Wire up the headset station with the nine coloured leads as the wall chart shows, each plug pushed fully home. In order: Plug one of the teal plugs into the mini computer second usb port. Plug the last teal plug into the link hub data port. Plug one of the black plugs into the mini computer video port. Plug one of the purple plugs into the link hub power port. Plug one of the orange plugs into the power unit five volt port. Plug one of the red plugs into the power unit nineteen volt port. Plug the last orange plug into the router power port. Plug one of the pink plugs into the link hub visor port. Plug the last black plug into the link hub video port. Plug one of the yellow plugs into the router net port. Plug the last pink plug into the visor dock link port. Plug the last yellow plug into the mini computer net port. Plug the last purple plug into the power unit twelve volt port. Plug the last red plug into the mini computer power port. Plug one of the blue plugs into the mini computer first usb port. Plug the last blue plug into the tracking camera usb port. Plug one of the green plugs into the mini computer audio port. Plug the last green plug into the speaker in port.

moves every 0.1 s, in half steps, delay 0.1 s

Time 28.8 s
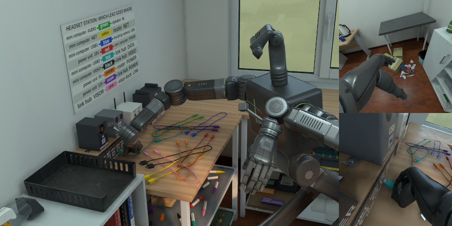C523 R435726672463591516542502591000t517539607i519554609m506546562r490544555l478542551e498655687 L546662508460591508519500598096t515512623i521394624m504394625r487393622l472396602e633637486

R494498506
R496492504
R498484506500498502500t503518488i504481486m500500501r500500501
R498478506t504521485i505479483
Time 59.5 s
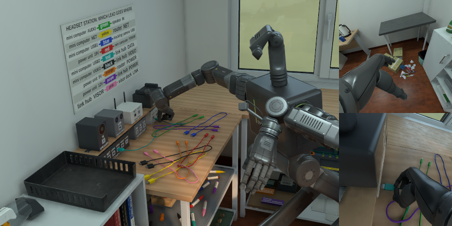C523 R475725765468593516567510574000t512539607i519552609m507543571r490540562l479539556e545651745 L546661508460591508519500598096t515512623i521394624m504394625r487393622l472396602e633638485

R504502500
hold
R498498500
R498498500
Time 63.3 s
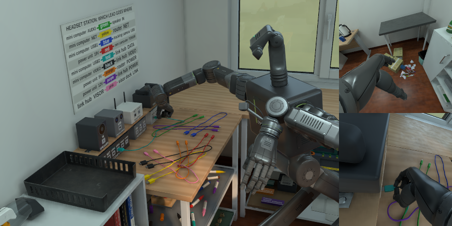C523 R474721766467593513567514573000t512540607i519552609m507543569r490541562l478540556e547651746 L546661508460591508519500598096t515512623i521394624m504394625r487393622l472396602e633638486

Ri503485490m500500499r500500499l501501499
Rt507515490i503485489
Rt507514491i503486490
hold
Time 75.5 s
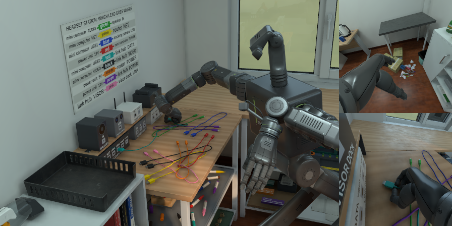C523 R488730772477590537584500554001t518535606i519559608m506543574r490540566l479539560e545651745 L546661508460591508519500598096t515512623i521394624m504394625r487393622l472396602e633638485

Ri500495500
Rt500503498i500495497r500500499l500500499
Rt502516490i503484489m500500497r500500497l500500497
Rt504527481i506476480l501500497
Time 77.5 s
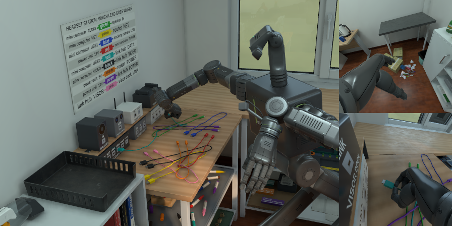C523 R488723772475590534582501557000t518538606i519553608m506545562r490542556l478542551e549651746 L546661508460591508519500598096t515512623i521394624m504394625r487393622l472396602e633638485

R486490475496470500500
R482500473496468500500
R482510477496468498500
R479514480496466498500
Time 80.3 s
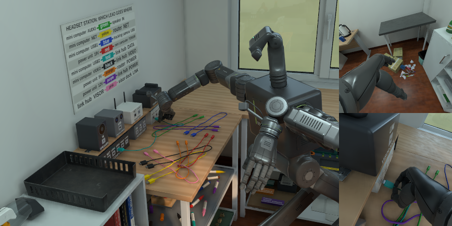C523 R474726765465592515548504588000t518538607i519553608m506545562r490542556l478542551e550651747 L546661508460591508519500598096t515512623i521394624m504394625r487393622l472396602e633638485

R494498502
R494498502
R494498504
R494492502t503518488i504483488r500501500
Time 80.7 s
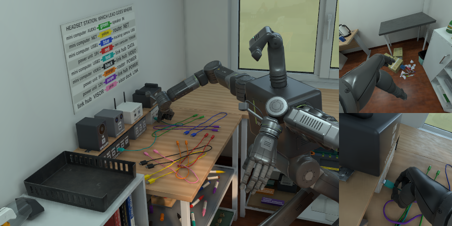C523 R473726765465592515548504588000t517538606i519553608m506545562r490542556l478542551e549651747 L546661508460591508519500598096t515512623i521394624m504394625r487393622l472396602e633638485

R494488502498498502500t503521485i504481485
R494484502t504524483i505479483
R492482503496498504500t505526480i506477480
R492480503t506528477i507474477
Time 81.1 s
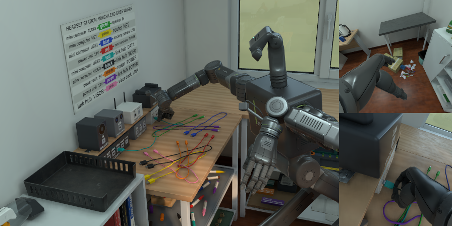C523 R474724765465593514547505588000t516539607i519553608m506545562r490543556l478542551e550651747 L546661508460591508519500598096t515512623i521394624m504394625r487393622l472396602e633638485

R490480501498498504500t507529475i507473475
R490484499
R492488497500498504500t507529475
hold
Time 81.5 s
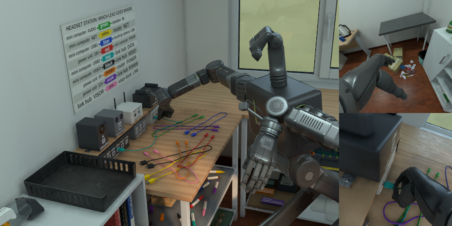C523 R473722766464592512546507588000t515540607i519554609m506545562r490543556l478542551e552651747 L546661508460591508519500598096t515512623i521394624m504394625r487393622l472396602e633638485

R492492497
Ri508471473
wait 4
R488492497500498504500
R484492497499496508500
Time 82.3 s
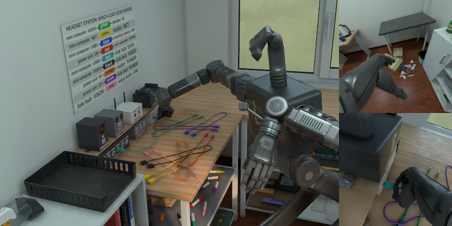C523 R473722766463592512546507588000t515541607i519554609m506545562r490543556l478542551e552651747 L546661508460591508519500598096t515512623i521394624m504394625r487393622l472396602e633638485

R480492499499496512500
R480494499499494514500
R480494499501496512500
R480492499
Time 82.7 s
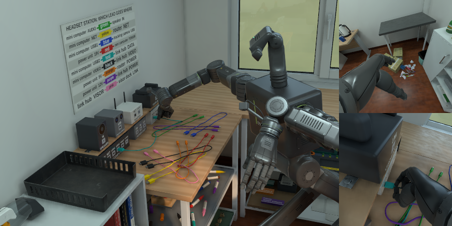C523 R472722766458590510544510589000t514542607i519555609m506545562r490543556l478542551e554651748 L547661508460591508519500598096t515512623i521394624m504394625r487393622l472396602e633638485

R478492498
hold
hold
R492496499500498502500
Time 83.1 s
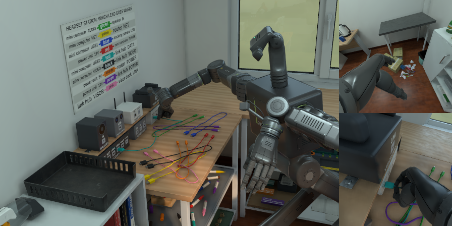C523 R472722766457590511544510589000t514542606i518556609m506545562r490543556l478542551e553651748 L547661508460591508519500598096t515512623i521394624m504394625r487393622l472396602e633638485

R502498498500500500500t509526476i508471475
R504498496t507519484i506476481m500499503r500499502l500499501
Rt505504494i502492493m500498507r500496504l501499503
Rt503492501i499505499m500500508r500498508l501498507
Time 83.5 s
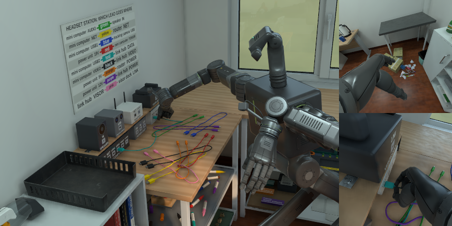C523 R472723766458590511545510589000t515541606i519555608m506544565r490542558l478541552e554651748 L546661508460591508519500598096t515512623i521394624m504394625r487393622l472396602e633638485

Rt503490501i499508499m500500508r500499507l501498506
Rt503490502i499509500m500500505r500500505
Rt501495500i500505501m500499504l500499502
Rt500499499i500501500m500500502r500500501l500500502
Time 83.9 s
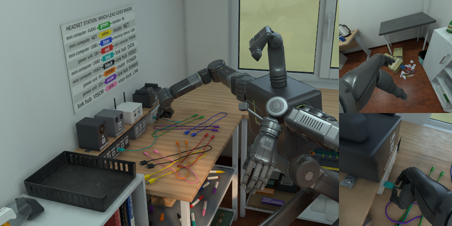C523 R472722766457590511544510589008t518531607i518563607m506543573r490540565l479539558e554651748 L546661508460591508519500598096t515512623i521394624m504394625r487393622l472396602e633638485

Ri500499500r500500501
R504490498
R508478497
R519466491
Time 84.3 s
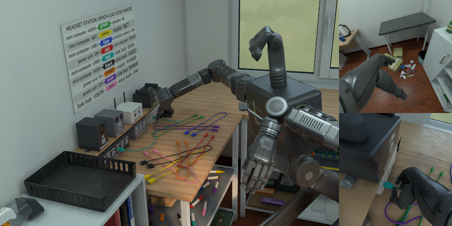C523 R473721766457590511545510589007t518531606i518563608m506544574r490540566l479539560e555650748 L546661508460591508519500598096t515512623i521394624m504394625r487393622l472396602e633638485

R527460484
R531460464500498498500
R530466444500494498500
R520474417500488496500
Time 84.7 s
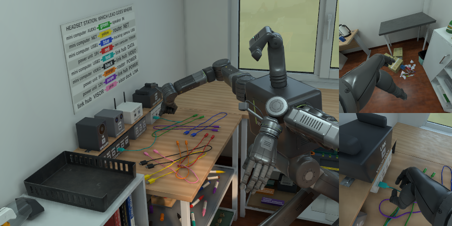C523 R478714761458590511544510589007t518531606i518563608m506544574r490540566l479539560e560650750 L546661508460591508519500598096t515512623i521394624m504394625r487393622l472396602e633638485

R510478398500480494500e494506500
R498482388499474490500
R491484385499470490500
R488490387501468488500
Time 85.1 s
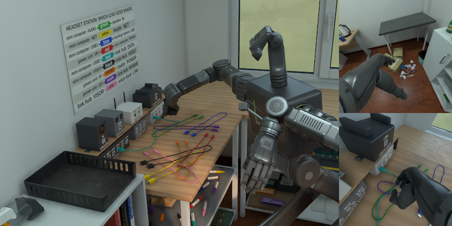C523 R480710739461592504529508596007t518531606i518563608m506544574r490540566l479539560e558650749 L546661508460591508519500598096t515512623i521394624m504394625r487393622l472396602e633638485

R486492389501466488500
R484496389501464488500
R480496388503462488500
R480498386503460488500
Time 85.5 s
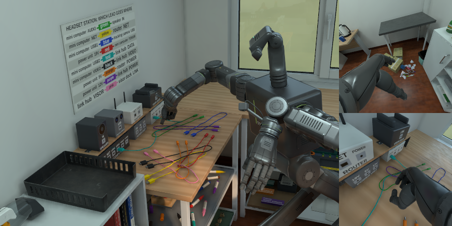C523 R477709716469595497505505600007t518531606i518563608m506544574r490540566l479539560e546650745 L546661508460591508519500598096t515512623i521394624m504394625r487393622l472396602e633638485

R478498386505460488500
R478500388505462488500
R478502388505464490500
R478504388505466490500e420498446
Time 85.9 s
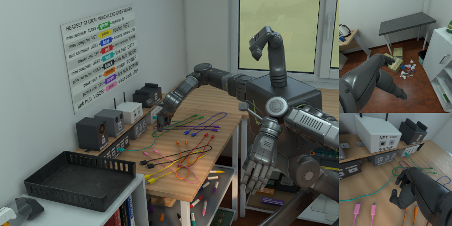C523 R473709694478597493479502598007t518531606i518563608m506544574r490540566l479539560e531652737 L546661508460591508519500598096t515512623i521394624m504394625r487393622l472396602e633638485

R476506388505470492500e417498434
R474506390504474494500
R476510392504476494500
R479516400502484496500
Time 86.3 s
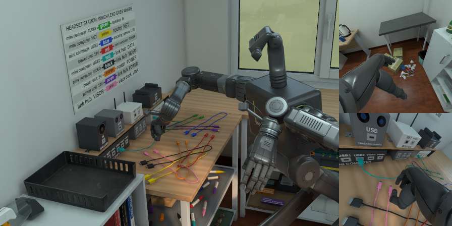C523 R469711672484598493461500592007t518531606i518563608m506544574r490540566l479539560e515652723 L546661508460591508519500598096t515512623i521394624m504394625r487393622l472396602e633638485

R483520410502490498500
R487524433
R489526457
R495518482
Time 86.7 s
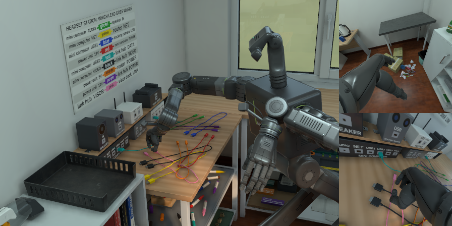C523 R466716657485599494457499590007t518531606i518563608m506544574r490540566l479539560e506655711 L546662508460591508519500598096t515512623i521394624m504394625r487393622l472396602e633638485

R498508494
R502500500498500500500
hold
hold
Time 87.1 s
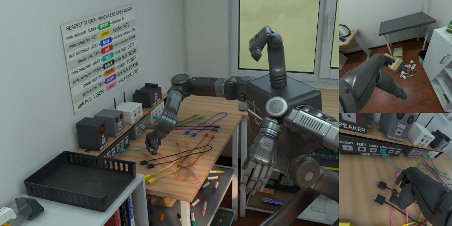C523 R466717656485599493457500590007t518531606i518563608m506544574r490540566l479539560e506655710 L546662508460591508519500598096t515512623i521394624m504394625r487393622l472396602e633638485

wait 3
R502496502
hold
R502498502
hold
hold
R494508500
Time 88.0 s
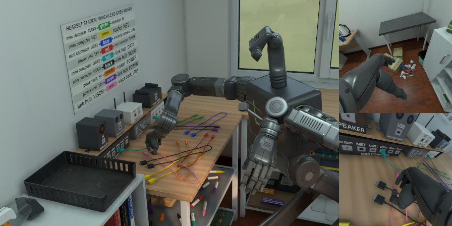C523 R466717656485599493457500590007t518531606i518563608m506544574r490540566l479539560e506655710 L546662508460591508519500598096t515512623i521394624m504394625r487393622l472396602e633638485

R488520499500498500500
R484536501500494502500
R486542503500494502500
R490536503
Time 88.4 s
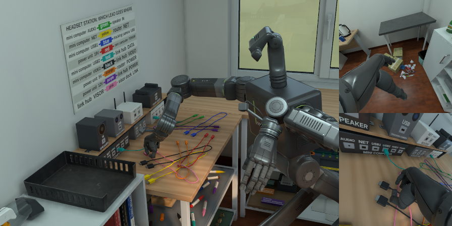C523 R463723656485599493455500589007t518531606i518563608m506544574r490540566l479539560e506657709 L546662508460591508519500598096t515512623i521394624m504394625r487393622l472396602e633638485

R494526502500498500500
R496520500
R496520498
R498514498
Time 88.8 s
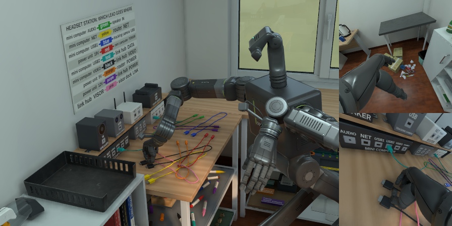C523 R461728656485599492454500589006t517532606i518563608m506544574r490540566l479539560e505660708 L546662508460591508519500598096t515512623i521394624m504394625r487393622l472396602e633638485

R500512500
R502512502500500500500t500504501i500495500
hold
hold
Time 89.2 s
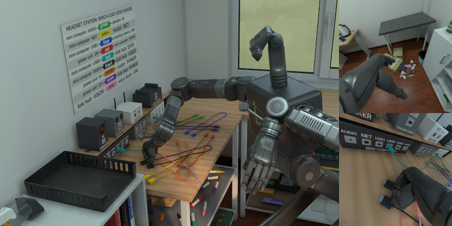C523 R461729656485598491454501589002t518534606i518559608m506544574r490540566l479539560e506660708 L547662508460591508519500598096t515512623i521394624m504394625r487393622l472396602e633638485

Ri501495500
Rt500502500i501495500
Rt500502500i501495500
Rt500503500i501495500
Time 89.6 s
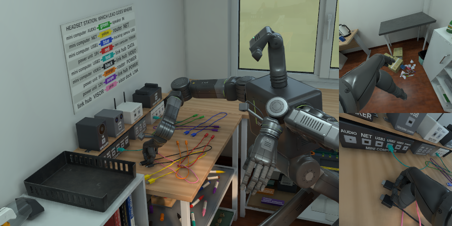C523 R461729656485598491454501589000t518536606i519555608m506544574r490540566l479539560e506660708 L546662508460591508519500598096t515512623i521394624m504394625r487393622l472396602e633638485

Ri500497500
Rt500504497i500495496m500500499l500500499
Rt502515490i503484488m500500497r500500497l500500497
Rt504525481i506476478l501500497
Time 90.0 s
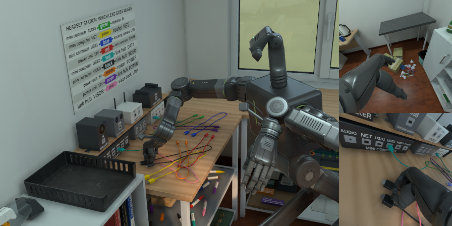C523 R461729656485598491454501589000t518537605i519553608m507544573r490540565l478539559e505660708 L546662508460591508519500598096t515512623i521394624m504394625r487393622l472396602e633638485

R502508500t504527479i507475476m500500497r500500497
Rt504528478i507473475m500500497r500500497l501501498
Rm500500497r500500497l501500498
Rt504525480i506475478m500500497r500500497l500500498
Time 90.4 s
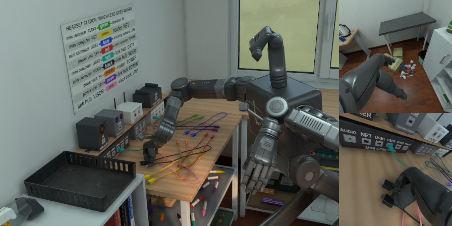C523 R461729656485598492454500589000t518541604i520551606m507544569r490540561l479540556e505660708 L546662508460591508519500598096t515512623i521394624m504394625r487393622l472396602e633638485

Rt505525480m500500497r500500497l500500498
Rm500500497l500500498
Rt505526479m500500497r500501497l500501498
Rm500500497l500501498
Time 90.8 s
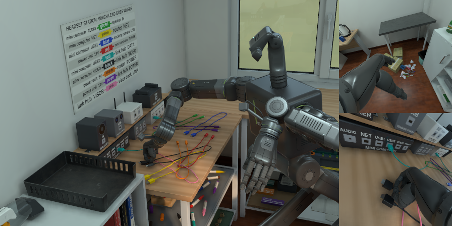C523 R461729656485598492454500589000t518542605i519551607m507544566r490540559l479540553e505660708 L546661508460591508519500598096t515512623i521394624m504394625r487393622l472396602e633638485

hold
R500502500t505524482i506476480m500500497r500501498l500501498
R500500502500500500500t504520484i505479483
R500500502t503515488i504485487m499500500r499500500l501500500
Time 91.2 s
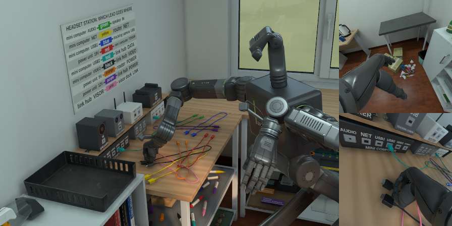C523 R461729656484598492454500589000t518542605i519551607m507544562r491541556l478541551e505660708 L546662508460591508519500598096t515512623i521394624m504394625r487393622l472396602e633638485

Rt501502496i501499496m500499506r500499504l501499504
Rt500490500i499512500m500500510r500499509l501498508
Rt500487502i499515502m500500510
R502498500t499488503l500499504
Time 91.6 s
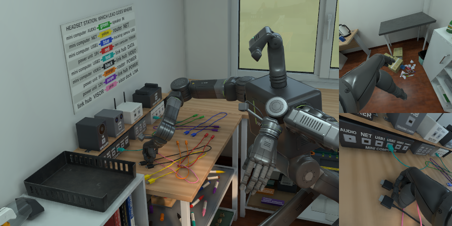C523 R461729656484598492454500589001t518536604i519560607m507543571r490540564l479539558e505660708 L546662508460591508519500598096t515512623i521394624m504394625r487393622l472396602e633638485

R502496500t499492503i499505501m500500503r500500502l500500502
R502486500t500498501
R502474502i500499499l500500501
R502468502t500502500i500499500
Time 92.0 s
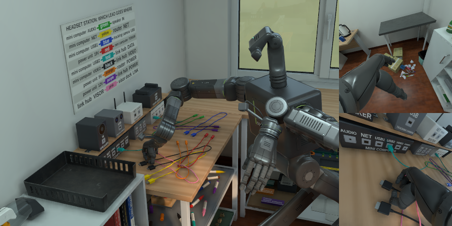C523 R461728656485598492454500589010t517529606i518565608m506543574r490540565l479539559e505660708 L546662508460591508519500598096t515512623i521394624m504394625r487393622l472396602e633638485

R504470502i500499500
R508468505i500499500
R514462507
R515464509t500501500i500499500
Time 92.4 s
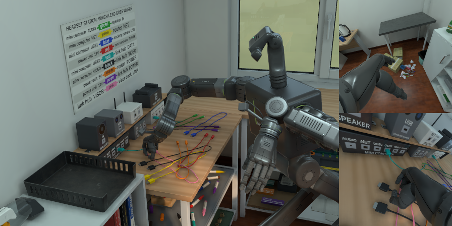C523 R463721657484598492454500589008t517530606i518564608m507543574r490540566l479539560e506657711 L546662508460591508519500598096t515512623i521394624m504394625r487393622l472396602e633638485

R514474507i500499500
R508486505
R504494502
hold
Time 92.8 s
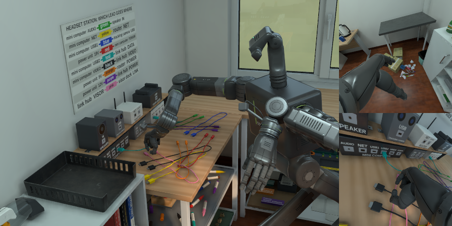C523 R464717658485598492454500589007t517531606i518563608m507543574r490540566l479539560e507655712 L546662508460591508519500598096t515512623i521394624m504394625r487393622l472396602e633638485

R502498500
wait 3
R491498509
R480498521
R467498536
R459498543
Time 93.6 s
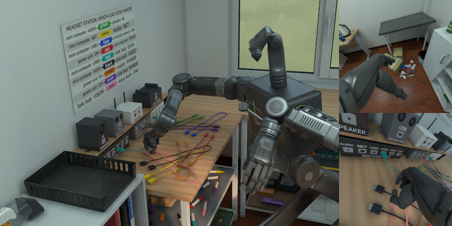C523 R462717660485598492454500589007t517531606i518563608m507543574r490540566l479539560e508655714 L546662508460591508519500598096t515512623i521394624m504394625r487393622l472396602e633638485

R452498549e513488519
R455498545
R463498537
R476498526
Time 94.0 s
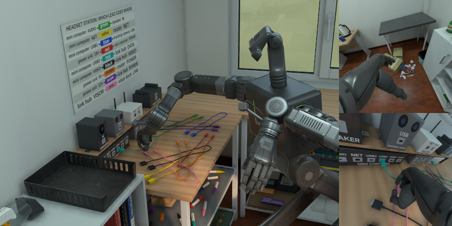C523 R454717668485598492454500589007t517531606i518563608m507543574r490540566l479539560e510653716 L546661508460591508519500598096t515512623i521394624m504394625r487393622l472396602e633638485

R487498513
R496498506
hold
hold
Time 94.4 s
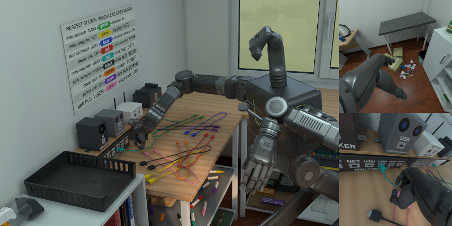C523 R450717671485598492454500589007t517531606i518563608m507543574r490540566l479539560e511653718 L546662508460591508519500598096t515512623i521394624m504394625r487393622l472396602e633638485

R502498500
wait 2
R507502482i500499499
R515508465t501506497i501494497m500500498r500500499l500500499
R528514450500498498500t500501499i500498499m499500500r500500501l501500500
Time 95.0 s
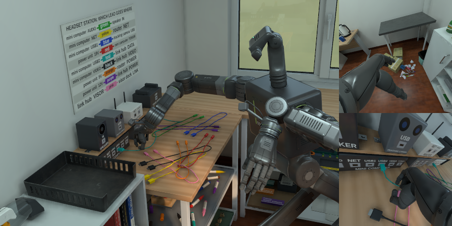C523 R451718668485598492454500589005t517532606i518562607m507543574r490540565l479539559e509654716 L546661508460591508519500598096t515512623i521394624m504394625r487393622l472396602e633638485

R536518449t501506497i501494498m500500498r500500499l500500498
R542524445t500498502i499502502m500500501r500500501l500500501
R540530451500498500500t500502500i500498500m500501500r500500499l500500499
R529530464t499497502i499503502m500500502r500500501l500500501
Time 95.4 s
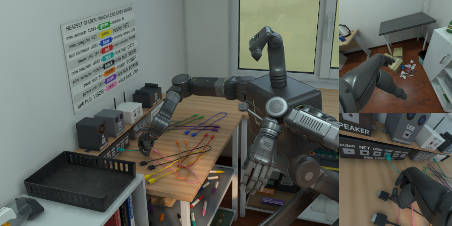C523 R459723658485599492453500588002t518535606i518559607m506543573r491540565l479539559e506657710 L546662508460591508519500598096t515512623i521394624m504394625r487393622l472396602e633638485

R518528479t500498501
R505522490m500500501
R498516496
R496510500
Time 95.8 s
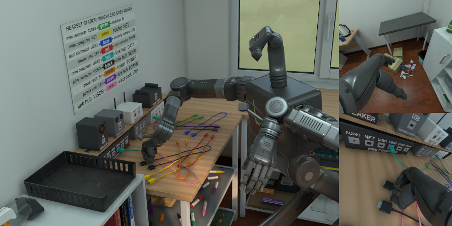C523 R460728654485599492452500588004t518533606i518561608m506543574r491540566l479539559e505659707 L546662508460591508519500598096t515512623i521394624m504394625r487393622l472396602e633638485

R500510500
hold
hold
hold
